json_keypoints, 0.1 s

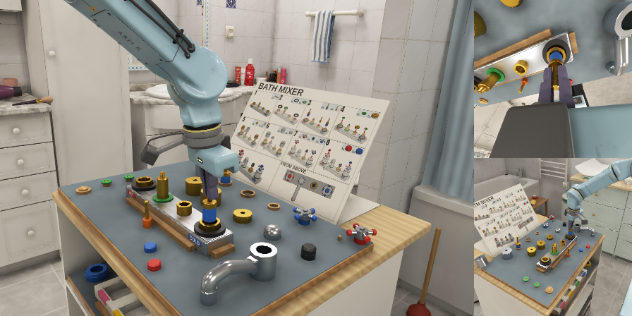R 562 -63 925, 13 -3 -99, -17 -99 0, 7. Base. Camera 188 -541 1179, 64 70 -30, 75 -66 4
{"arm": {"points": [546.5, -60.2, 1044.2, 564.7, -49.7, 925.3, 560.1, -76.7, 925.3]}, "base": [0.0, 0.0, 0.000]}

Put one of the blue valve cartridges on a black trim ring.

{"arm": {"points": [546.4, -60.1, 1032.2, 564.1, -53.2, 913.3, 560.7, -73.2, 913.3]}, "base": [-0.2, 0.0, 0.000]}
